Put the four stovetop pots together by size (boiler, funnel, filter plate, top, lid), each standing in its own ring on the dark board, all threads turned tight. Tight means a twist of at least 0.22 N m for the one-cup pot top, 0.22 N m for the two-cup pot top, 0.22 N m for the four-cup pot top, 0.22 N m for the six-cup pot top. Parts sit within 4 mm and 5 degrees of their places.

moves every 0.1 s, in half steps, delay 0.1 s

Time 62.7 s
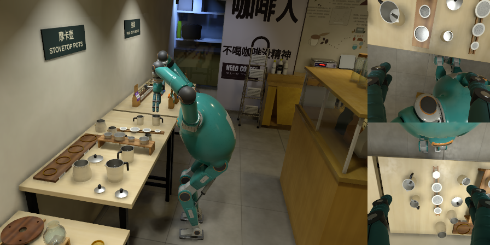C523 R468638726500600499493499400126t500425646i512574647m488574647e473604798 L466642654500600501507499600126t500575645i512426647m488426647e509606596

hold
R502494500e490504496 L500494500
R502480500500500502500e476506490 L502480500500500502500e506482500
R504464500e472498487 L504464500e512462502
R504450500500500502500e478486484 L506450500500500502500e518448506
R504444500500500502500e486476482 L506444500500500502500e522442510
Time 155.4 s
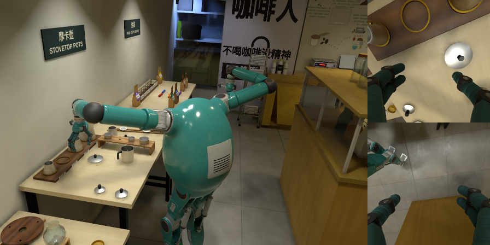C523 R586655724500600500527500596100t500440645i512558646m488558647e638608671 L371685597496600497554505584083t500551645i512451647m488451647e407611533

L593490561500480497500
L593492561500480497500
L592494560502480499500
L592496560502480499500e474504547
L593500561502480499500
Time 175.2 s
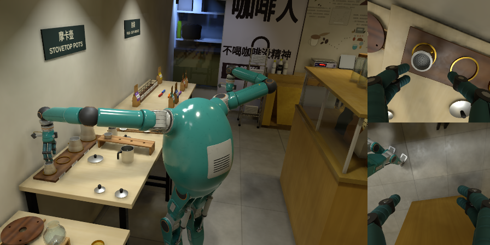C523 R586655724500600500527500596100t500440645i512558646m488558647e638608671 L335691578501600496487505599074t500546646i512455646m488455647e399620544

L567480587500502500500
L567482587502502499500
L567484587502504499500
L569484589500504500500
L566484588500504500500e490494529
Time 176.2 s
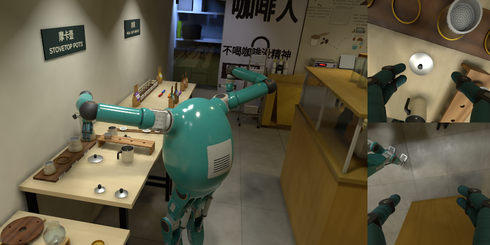C523 R586655724500600500527500596100t500440645i512558646m488558647e638608671 L372682626501600496494504600079t500549646i512452646m488453647e395618557

L567498590502504499500
L567502590502504499500e491504572
L567504590501504502500
L566508588501504502500
L567514587500504500500
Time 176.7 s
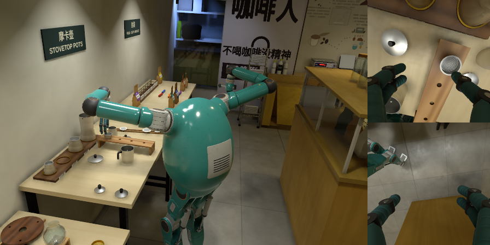C523 R586655724500600500527500596100t500440645i512558646m488558647e638608671 L392684653500600496498504600079t500549646i512452646m488453647e392621578

L566514588502504499500
L566516588503506500500
L567520587
L567524587500504500500
L564526587500504500500e530512591
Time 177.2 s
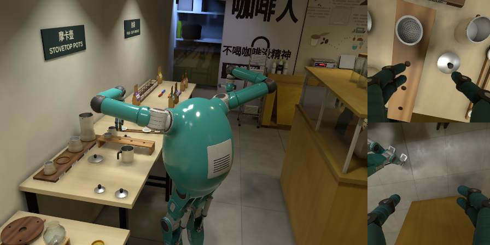C523 R586655724500600500527500596100t500440645i512558646m488558647e638608671 L408688674501600497501503600079t500549646i512452646m488453647e396625602

L564528587503504500500
L564528587503504500500
L564528587501504502500
L564528587501504502500
L564530587503504500500
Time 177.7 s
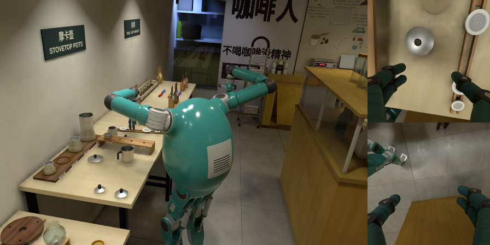C523 R586655724500600500527500596100t500440645i512558646m488558647e638608671 L426696697500600497505503600079t500549646i512452646m488453647e409630627

L563532585
L562534581501502502500
L556536573501502502500
L537530550
L517522525
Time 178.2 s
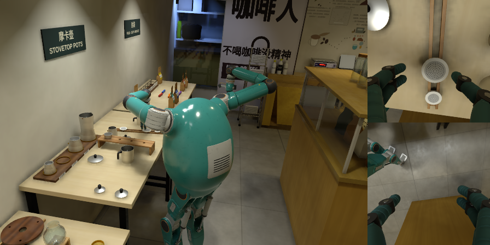C523 R586655724500600500527500596100t500440645i512558646m488558647e638608671 L441705717500600497507503600079t500549646i512452646m488453647e430637645

L502512509
hold
L500500500
hold
Lt500495500i500504500m500504500
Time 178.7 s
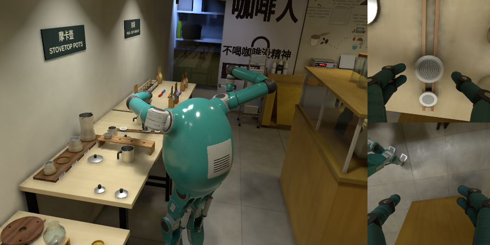C523 R586655724500600500527500596100t500440645i512558646m488558647e638608671 L442707718500600498507502600079t500549646i512452646m488453647e432638646

L502508499502500499500t500494500i500505500m500505500
L503516497i500505500
L502524499500500497500i500505500m500505500
L503528500t500496500i500505500m500505500
L503524500t500496500i500505500m500505500
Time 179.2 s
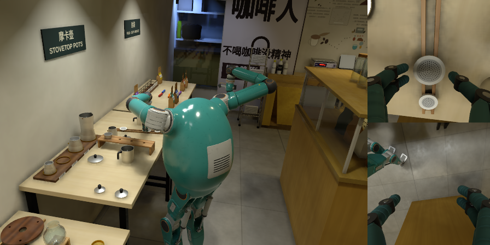C523 R586655724500600500527500596100t500440645i512558646m488558647e638608671 L442711718501600498507502600067t500543646i512459646m488459647e432641645

L500516500t500496500i500505500m500505500
L500508500t500495500i500505500m500505500
L500504500t500495500i500505500m500505500
Lt500500499i500501500m500505500
Lt500497500i500502500m500502500
Lt500493499i500504500m500504499
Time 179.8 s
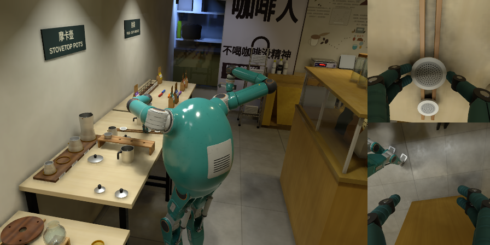C523 R586655724500600500527500596100t500440645i512558646m488558647e638608671 L442714718501600498507501600058t500539646i512463647m488464647e432642645

Lt500489499i500507499m500505499
L500498500m500506499
L497486497i500508499m500508499
L492470491
L475456469
L456448445
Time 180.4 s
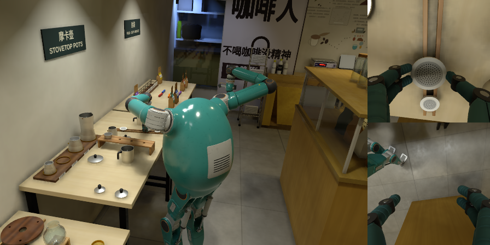C523 R586655724500600500527500596100t500440645i512558646m488558647e638608671 L440708715501600499507501600057t500538646i512464647m488464647e427639643

L442446428499498498500
L439450421499496498500
L438452419499496498500
L436454420497496500500
L435456422498496501500
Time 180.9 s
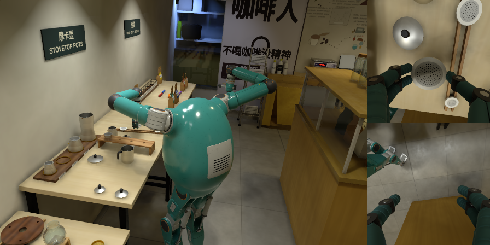C523 R586655724500600500527500596100t500440645i512558646m488558647e638608671 L424694694501600499504501600057t500538646i512464647m488464647e406629622

L433458423500496500500
L429464424499496498500
L423472426497496500500
L420478429497496500500
L417482431500496500500
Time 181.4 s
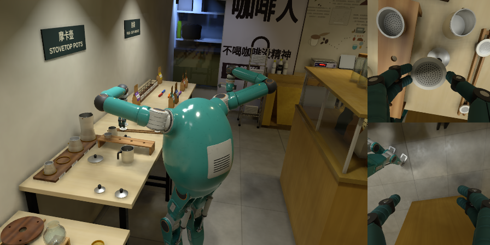C523 R586655724500600500527500596100t500440645i512558646m488558647e638608671 L404685674501600498500502600057t500538646i512464647m488464647e396624601

L412486432500496500500
L411490433498494501500
L410496436
L409498437500496500500
L407502439500496500500e496494457
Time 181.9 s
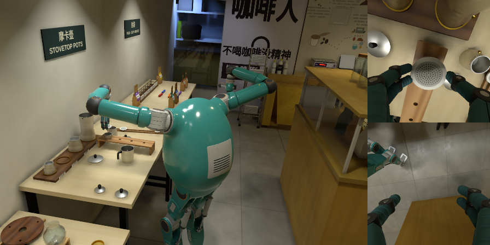C523 R586655724500600500527500596100t500440645i512558646m488558647e638608671 L379683656501600498496502600057t500538646i512464647m488464647e392623583

L406504440498496501500
L404506441498496501500
L404508444500496500500
L405510445500496500500
L413510452
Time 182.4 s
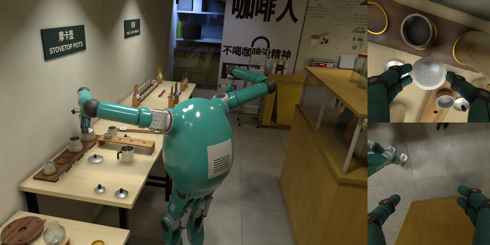C523 R586655724500600500527500596100t500440645i512558646m488558647e638608671 L353685640501600498492502600057t500538646i512464647m488464647e392624578

L436510464
L462506479500500503500
L481502489
hold
hold
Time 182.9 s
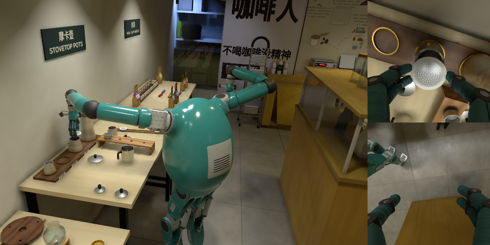C523 R586655724500600500527500596100t500440645i512558646m488558647e638608671 L344686635501600498492502600057t500538646i512464647m488464647e392626579

hold
L493520501501500502500
L484538500
L487540500
L494526502
L500512500
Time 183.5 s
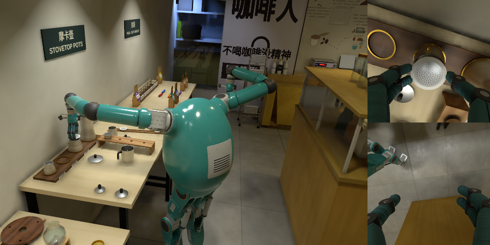C523 R586655724500600500527500596100t500440645i512558646m488558647e638608671 L341693635500600498492502600057t500538646i512464647m488464647e391629580

hold
hold
hold
Lt500493499i500506499m500506499
L500500500502498499500t500498500i500502500m500502500
Lt500501500i500499500m500499500
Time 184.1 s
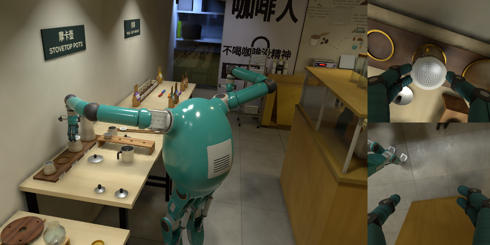C523 R586655724500600500527500596100t500440645i512558646m488558647e638608671 L341694635500600499491501600057t500538646i512464647m488464647e391629580

Lt500502500i500498500m500498500
L500494500t500503500i500496500m500496500
L500488500t500504500i500495500m500495500
L500484500t500506500i500494500m500493500
L500486500t500504500
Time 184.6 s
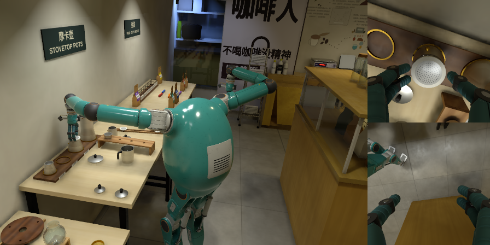C523 R586655724500600500527500596100t500440645i512558646m488558647e638608671 L341692635500600499491501600067t500543646i512459647m488459647e391628580

L500492500
hold
hold
L523486510t500496500i500504500m500504500
L548476521t500495500i500505500m500505500
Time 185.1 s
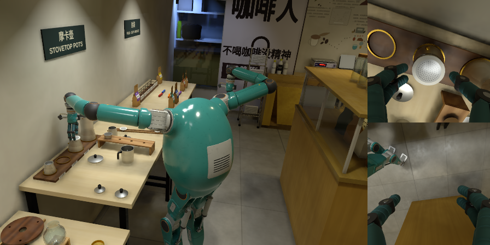C523 R586655724500600500527500596100t500440645i512558646m488558647e638608671 L343690636501600499491501600071t500545646i512456647m488456647e391627579

L573474534
L591478540500502500500t500498500i500501500m500501500
L596482543500504500500t500495500i500504500m500504500e503478495
L598484545t500498500i500501500m500501500
L599484546499504498500t500495500i500504500m500504500
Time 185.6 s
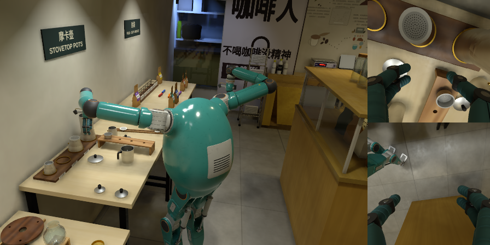C523 R586655724500600500527500596100t500440645i512558646m488558647e638608671 L366684646499600499493501600060t500538646i512462647m488461647e392622576

L599490546499504498500t500501500i500499500m500501500
L598492549500504500500
L597496550500504500500i500499500m500499500
L593502556
L590508558499504498500
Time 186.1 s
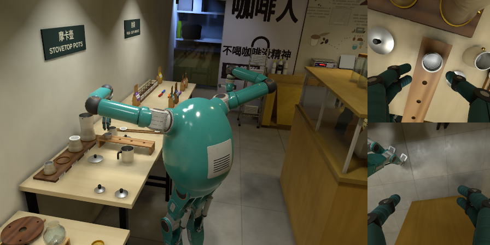C523 R586655724500600500527500596100t500440645i512558646m488558647e638608671 L392682660499600499496501600060t500539646i512462647m488462647e393622586

L589512560
L588516562502504499500e515504570
L587520564502504499500
L584524563500504500500
L581526566500504500500
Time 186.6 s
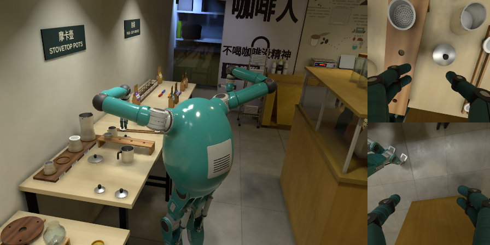C523 R586655724500600500527500596100t500440645i512558646m488558647e638608671 L419687678500600498500502600060t500539646i512462647m488462647e398624605

L579528567500504500500
L581528569500504500500
L579530567
L578532568501504502500
L576534570
